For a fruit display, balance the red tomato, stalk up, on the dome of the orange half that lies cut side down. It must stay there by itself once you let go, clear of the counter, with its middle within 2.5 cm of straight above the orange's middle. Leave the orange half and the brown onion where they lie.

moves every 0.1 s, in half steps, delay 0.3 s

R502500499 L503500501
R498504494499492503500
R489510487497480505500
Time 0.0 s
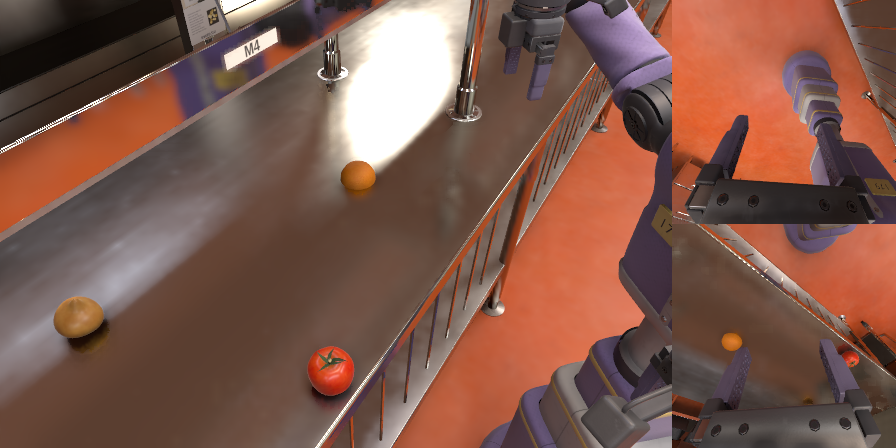C543 R561589417500600500517500401068e590569456 L560602295500600500483500599068e614562277

R478520476498464507500e476504491 L504498499
R468528464497450509500
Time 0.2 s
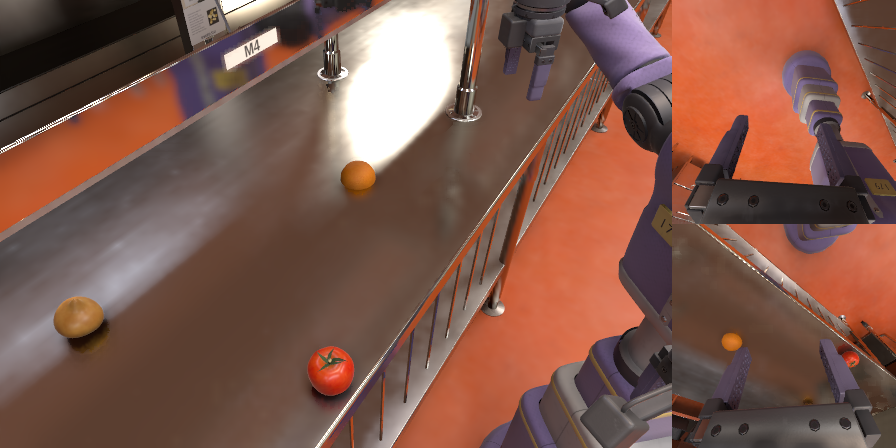C543 R560589416500600500518500402068e589569456 L560602295500600500483500599068e614561277

R461532458497440511500
R458532454498436513500
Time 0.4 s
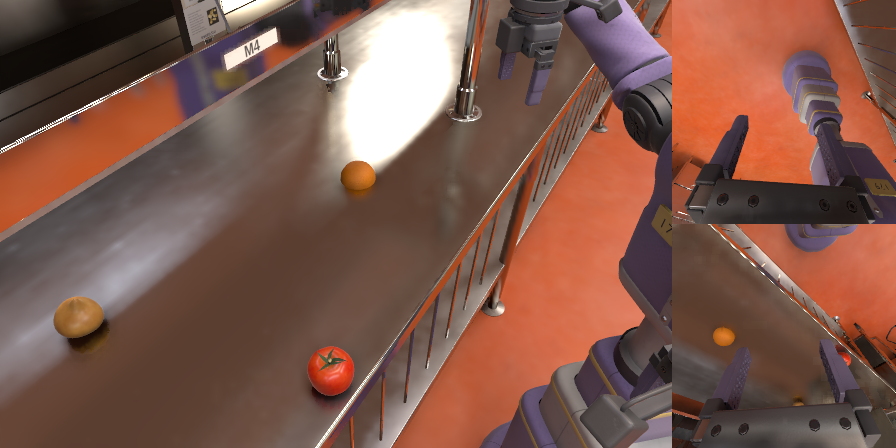C543 R558591415498600499528500404068e589569456 L560602295500600500483500599068e614561277

R458534453498434515500
R458534453499434517500
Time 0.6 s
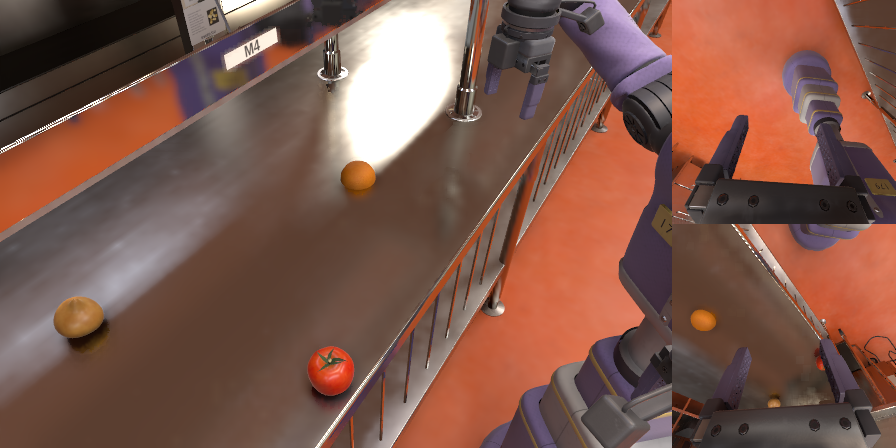C543 R554595410495600497547500412068e586570455 L560602295500600500483500599068e614562277

R458532453502434518500e470498478
R456532453504434520500e469496474
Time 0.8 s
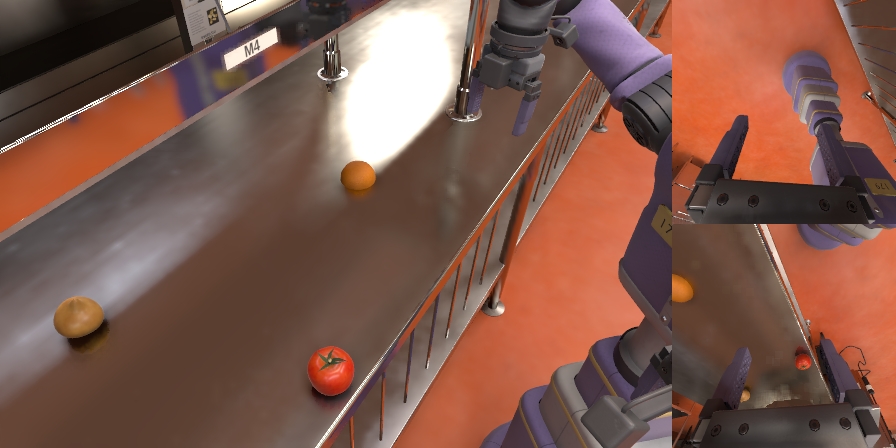C543 R549598405491599495567502426068e582570453 L560602295500600500483500599068e614562277

R456532453504436520500e466502473
R456532453504436520500e466506473
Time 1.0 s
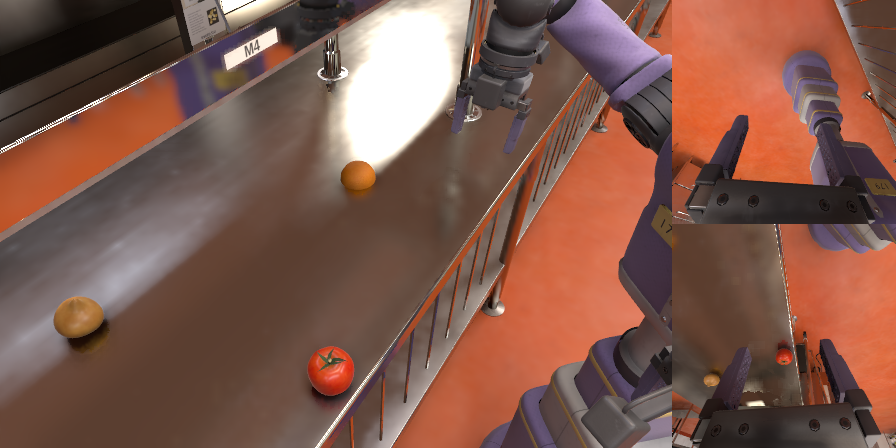C543 R544602400487599492584507446068e579570451 L560602295500600500483500599068e614562277

R456532453507436521500e465506469
R456532455509436522500e466506467
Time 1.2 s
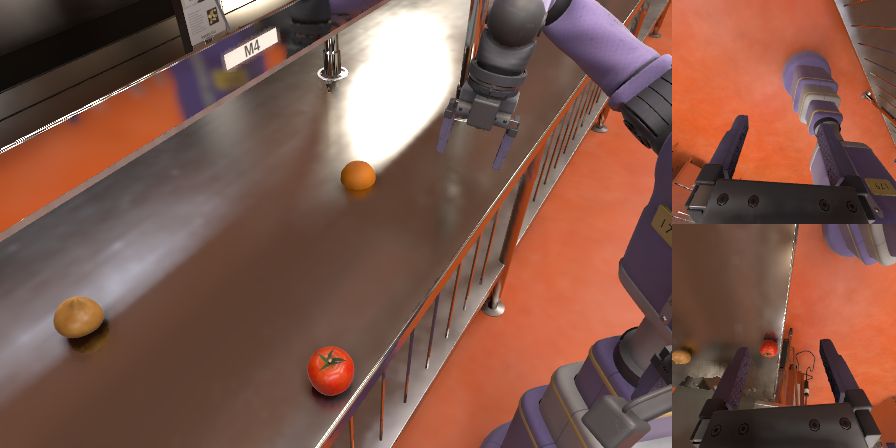C543 R539606394482598490594514468068e576570448 L561602295500600500483500599068e614561277

R456532453512436524500
R458532453512438524500
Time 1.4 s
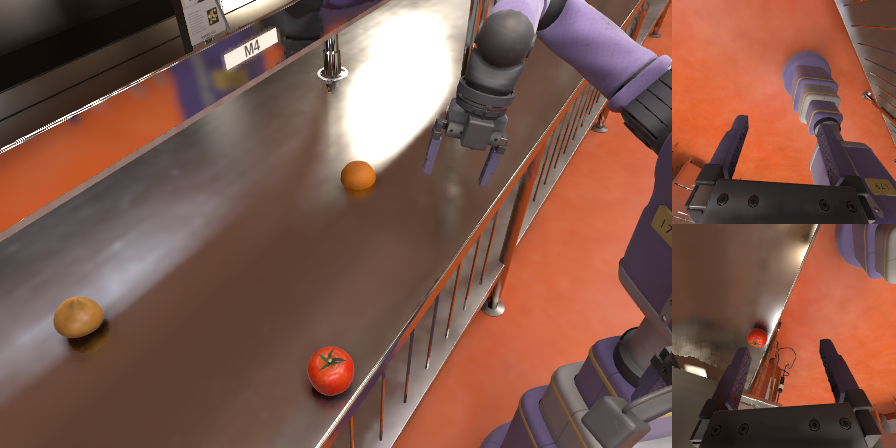C543 R534610389478597487597521493068e572570445 L560602295500600500483500599068e614562277

R456532453512438525500
R456532455514438525500
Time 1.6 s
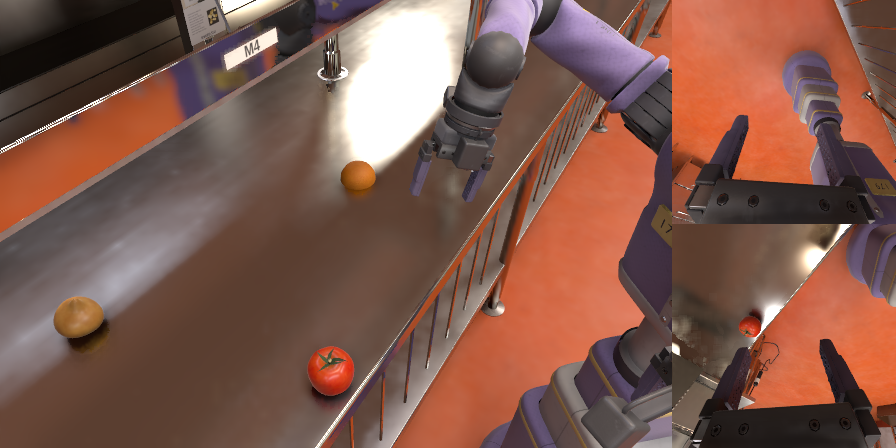C543 R529614384473595485594529517068e568571442 L560602295500600500483500599068e614562277

R456532455517440526500
R456532455517440528500
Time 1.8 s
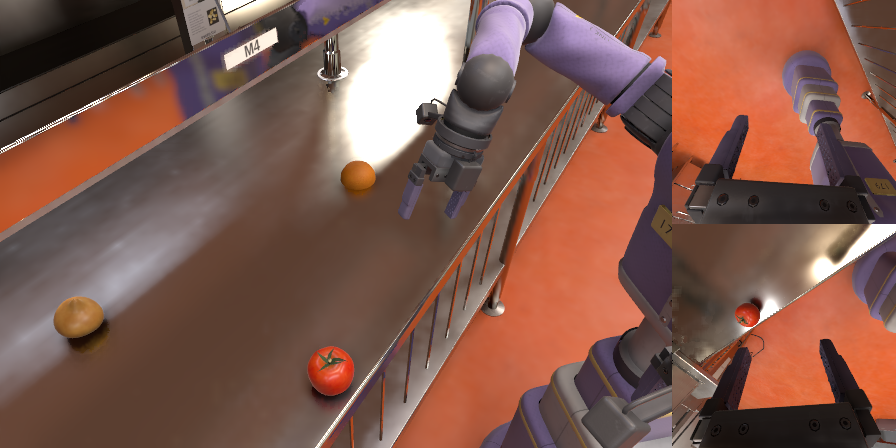C543 R524618378469594483584535540068e565572438 L560602294500600500483500599068e614562277

R457532457517440528500e476514457
R457534457519442528500
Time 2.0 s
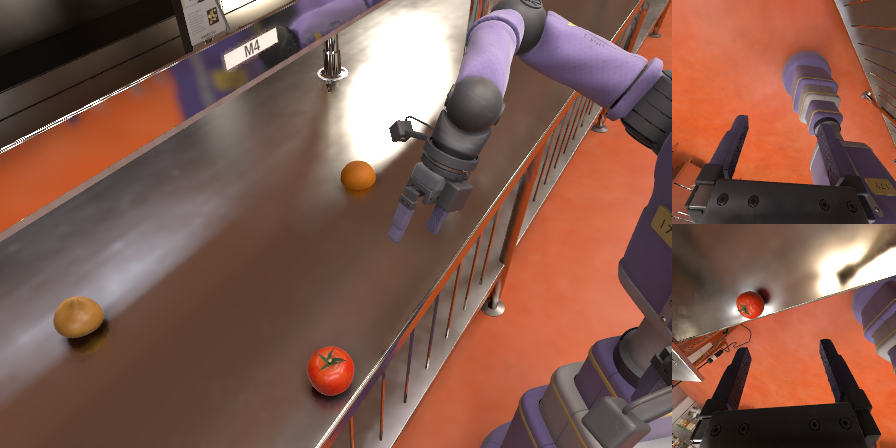C543 R518621373465592480569539561068e561574434 L560602294500600500483500599068e614562277

R457536457522442529500
R458536459522442531500
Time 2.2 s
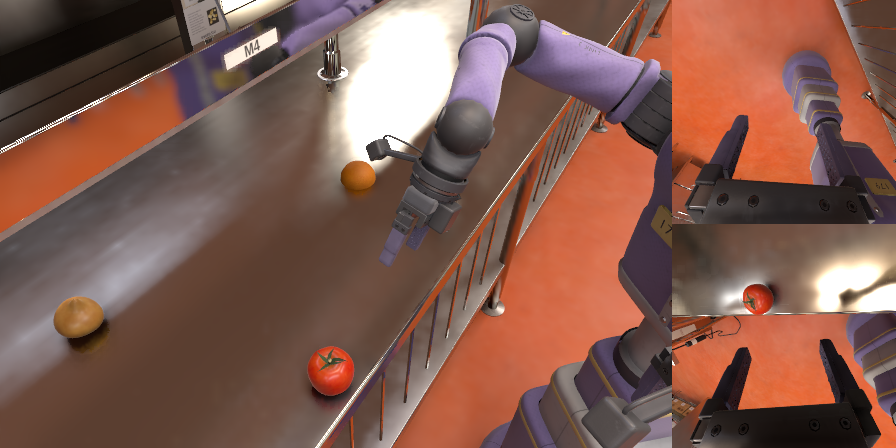C543 R513625368461589478549540578068e558576429 L560602294500600500483500599068e614562277

R458538461522444531500
R459540463525446532500
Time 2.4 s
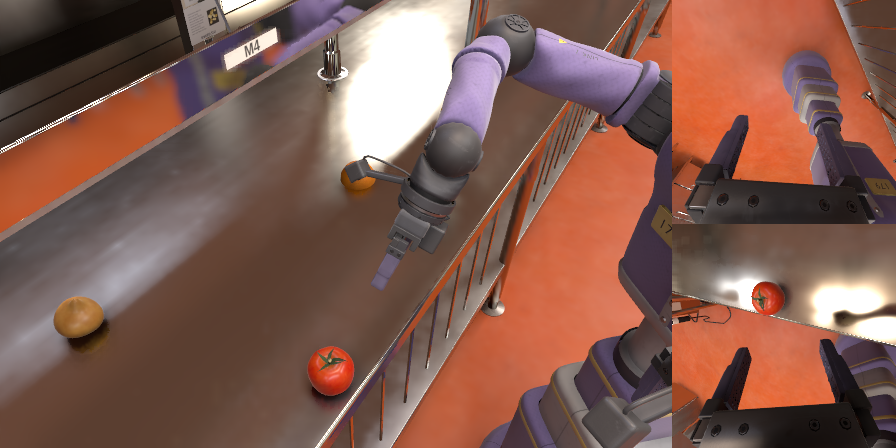C543 R508629362457587476526538589068e556578425 L561602294500600500483500599068e614562277

R462542466525448532500
R468542470524452530500
